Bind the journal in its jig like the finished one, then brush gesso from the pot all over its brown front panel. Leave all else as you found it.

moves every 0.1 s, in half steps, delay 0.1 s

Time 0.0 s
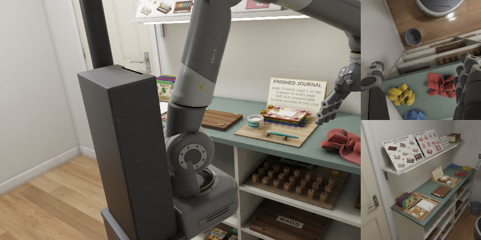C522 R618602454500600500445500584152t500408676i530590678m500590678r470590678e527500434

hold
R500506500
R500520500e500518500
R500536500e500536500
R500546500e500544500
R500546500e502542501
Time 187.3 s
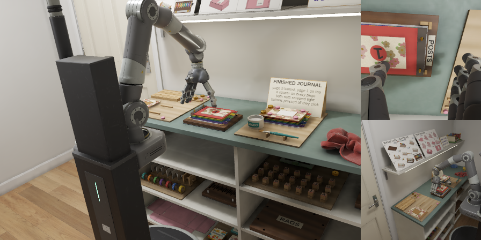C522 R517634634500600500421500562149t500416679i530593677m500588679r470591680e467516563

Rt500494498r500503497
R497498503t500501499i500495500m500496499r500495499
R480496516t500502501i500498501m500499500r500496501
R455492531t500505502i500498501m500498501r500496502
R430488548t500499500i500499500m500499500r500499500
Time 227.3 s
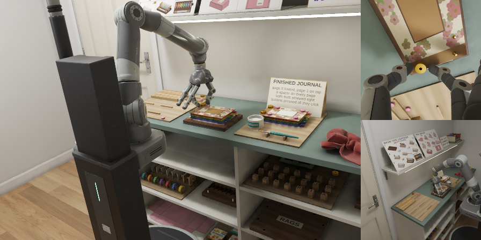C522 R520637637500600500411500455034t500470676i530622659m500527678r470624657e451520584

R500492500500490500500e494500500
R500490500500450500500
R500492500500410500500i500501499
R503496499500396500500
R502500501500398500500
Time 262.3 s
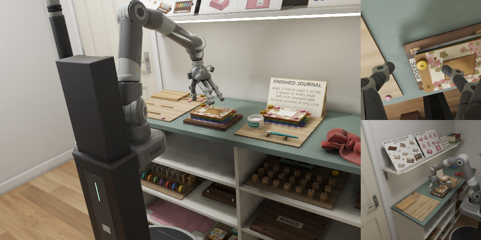C522 R519634638504600495564494424099t500432676i530624657m500555678r470625657e455519580

R500498500500400500500t500510500m500488491
R500500500500402500500t500510500m500487485
R500500500502404501500t500510500m500488486
R501500498502406501500t500510500m500489491
R501500498500408500500t500511495m500497496
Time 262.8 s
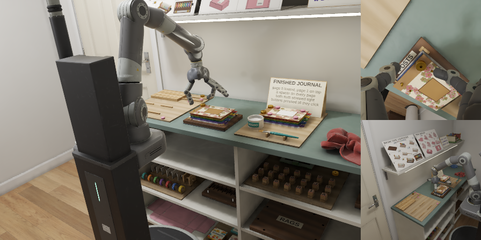C522 R519634638506600501599494510065t500445676i530624657m500533662r470625657e457517573

R500500500500410500500t500512490m500497499
R500500500500410500500t500512485m500498500
R501502498500410500500t500513486
R501506498500412500500t500510491
R500508500500412500500t500501502i500500501m500497499r500499501
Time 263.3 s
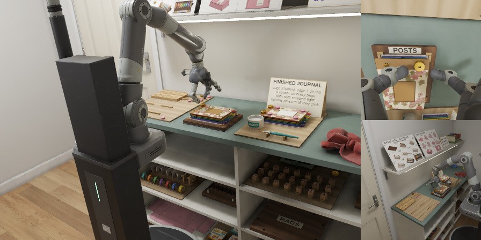C522 R519634638504600505555494583041t500465660i530624657m500529660r470625657e460516570

R500508500500410500500t500493506i500501500m500499500r500500501
R503508499500410500500t500499499m500501500
R503508499500410500500t500502496m500501500
R500508500500410500500t500504496
R500506500500430500500
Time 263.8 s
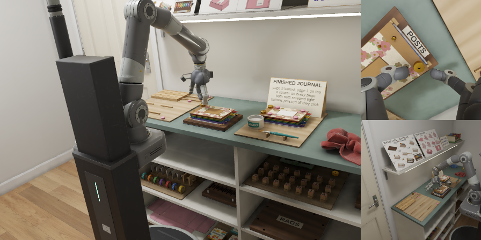C522 R519636638498600506472494596039t500466659i530625657m500528660r470624658e465517569

R502504501500460500500t500503500r500501499
R500502500500484500500t500503500
hold
R500500500500500500500r500502498
hold
hold
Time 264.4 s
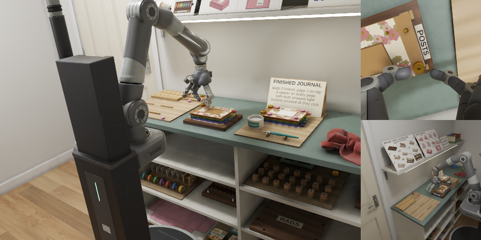C522 R519637638497600506447494584036t500469658i530625657m500528660r470623659e467517569

R500506500
R499516497
R499520497500498500500
R500516500
R500510500
